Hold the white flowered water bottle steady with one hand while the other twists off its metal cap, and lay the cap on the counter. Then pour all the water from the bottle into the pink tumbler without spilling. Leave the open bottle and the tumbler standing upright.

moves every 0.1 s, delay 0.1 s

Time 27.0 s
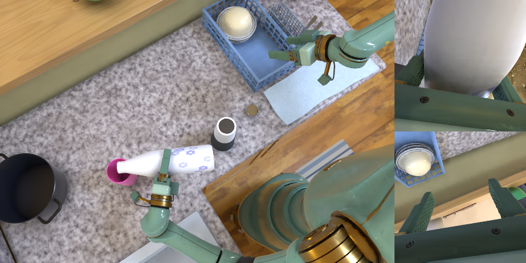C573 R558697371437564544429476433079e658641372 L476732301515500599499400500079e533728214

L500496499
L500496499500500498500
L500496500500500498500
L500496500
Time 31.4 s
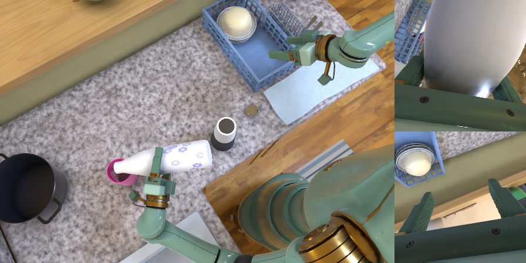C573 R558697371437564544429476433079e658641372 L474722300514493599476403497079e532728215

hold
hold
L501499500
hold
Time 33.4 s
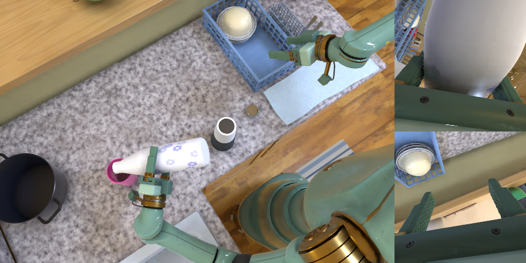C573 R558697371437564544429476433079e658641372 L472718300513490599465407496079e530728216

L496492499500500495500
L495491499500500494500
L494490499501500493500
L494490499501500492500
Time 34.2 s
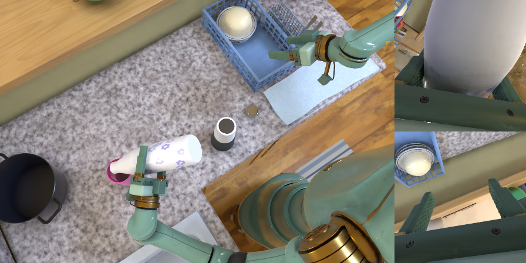C573 R558697371437564544429476433079e658641372 L467712300511486598449414494079e528726217

hold
hold
hold
hold
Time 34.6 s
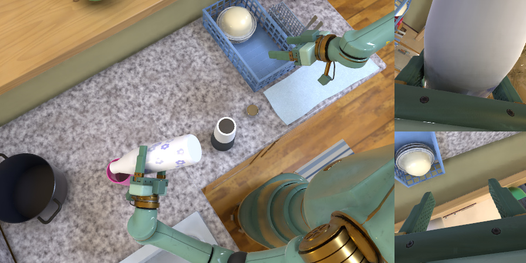C573 R558697371437564544429476433079e658641372 L467712300511486598449414494079e527726217

hold
hold
hold
hold
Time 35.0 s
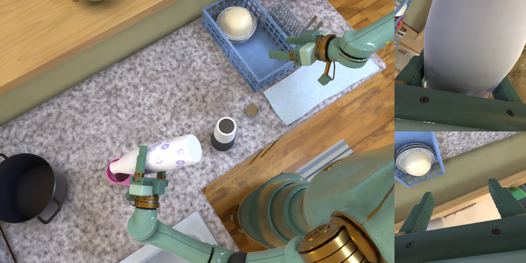C573 R558697371437564544429476433079e658641372 L467712300511486598449414494079e527726217

hold
hold
L504503500499500502500
L507506500499500506500
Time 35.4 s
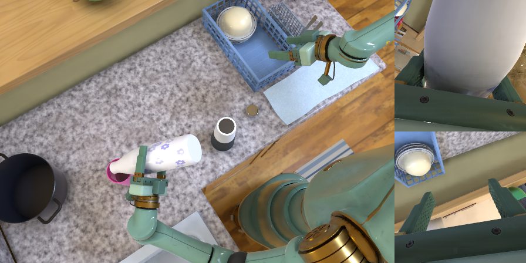C573 R558697371437564544429476433079e658641372 L467712300511486598449414494079e527726217

L509510500499500509500
L510513501499500512500
L512517501499500514500
L513520501499500516500e509504499
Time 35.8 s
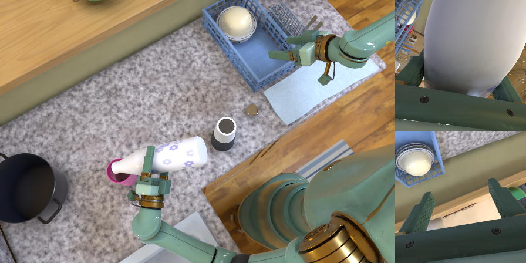C573 R558697371437564544429476433079e658641372 L471717300513490599463407496079e529727216

L511522501498500517500
L509524501498500517500
L507525500498500518500
L506526500498500518500
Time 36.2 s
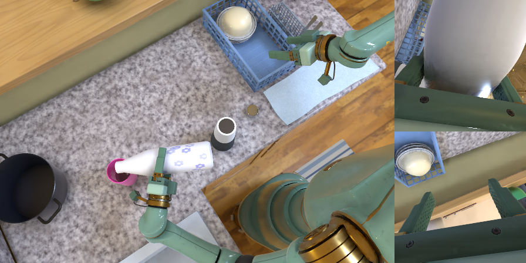C573 R558697371437564544429476433079e658641372 L475727300515496599488401498079e532728215

L504526500498500518500
L502524500498500518500
L502513500499500518500
L503502500500500518500
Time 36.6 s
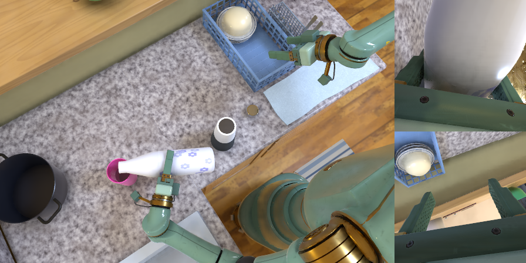C573 R558697371437564544429476433079e658641372 L477738301515504599515401501079e533728214

L503493500500500519500
L502490500501501519500e502501498
L500489501501501518500
L498489501501501518500
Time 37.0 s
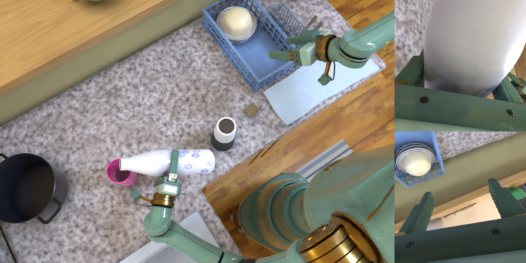C573 R558697371437564544429476433079e658641372 L477735301514507599542409501079e534728213

L497490500501502518500
L497491499501502518500
L497493499501502518500
L497495498500502519500
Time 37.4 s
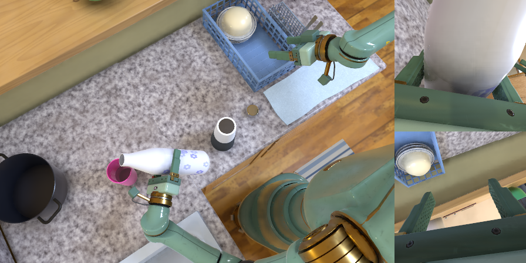C573 R558697371437564544429476433079e658641372 L476732301514511598565424499079e532727212

L497497497500502518500
L498498497500502518500
L498501496500502518500
L499503496500502518500
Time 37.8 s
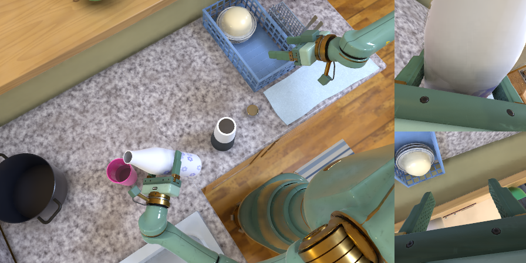C573 R558697371437564544429476433079e658641372 L475731300514515598583445497079e530726210

L500505495500503518500
L501507495499503518500
L501509495499503518500
L502511495499503518500e504501498
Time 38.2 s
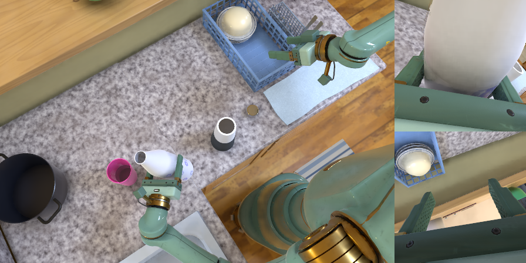C573 R558697371437564544429476433079e658641372 L474734298513520597595469494079e529725207

L503512495499503517500
L503512496499502515500
L502512497498502513500
L502512497499502510500
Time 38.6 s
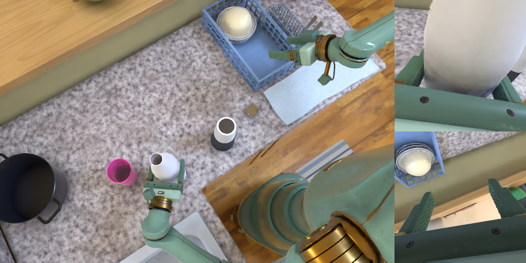C573 R558697371437564544429476433079e658641372 L475740296511524596599493490079e531725206

L502513498499501505500
L502513498
L501508499
L501503499500500500500
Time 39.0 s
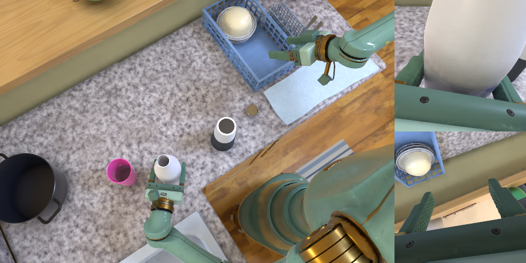C573 R558697371437564544430476433079e658641372 L476744295511526596599499489079e532725206

hold
hold
L500503500
hold
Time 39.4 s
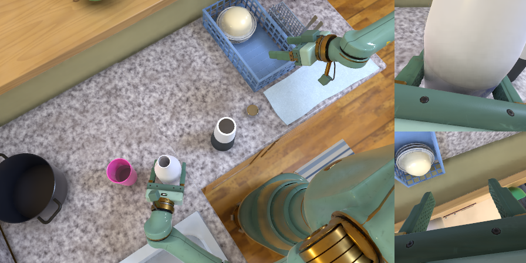C573 R559697371437564544430476433079e658641372 L476744295511526596599500489079e532725206

hold
hold
L500504500499500500531
hold
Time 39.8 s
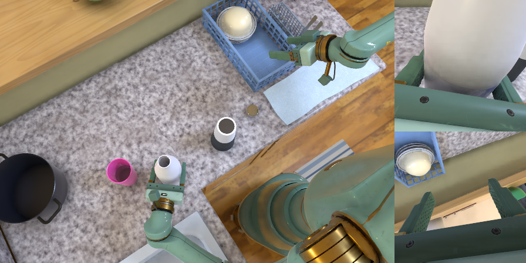C573 R559697371437564544430476433079e658641372 L476744295511526596599500489079e532725206

hold
hold
L500498493
L498496482
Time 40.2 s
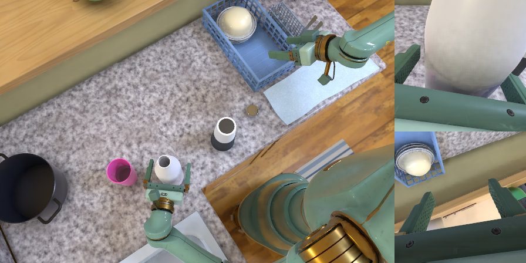C573 R558697371437564544429476433079e658641372 L476746295511527596599500489110e532725206

L496494471
L495493463
L495491459501500500500
L496489459
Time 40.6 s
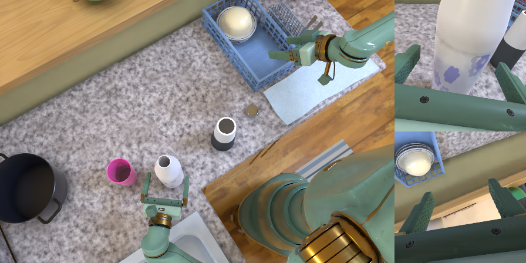C573 R558697371437564543430476433079e658641372 L474743282511527596599500489110e533722199

L496489462e505490481
L496489467500500500500
L497492477
L499496490
